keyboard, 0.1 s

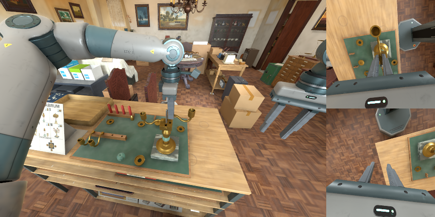R 390 296 259, 0 100 0, -85 0 52, 46. L 37 321 376, 5 100 -1, -16 0 -99, 13. Base. Camera 1445, 0 60 80, 100 0 0

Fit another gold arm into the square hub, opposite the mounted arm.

R> d1 L> x13
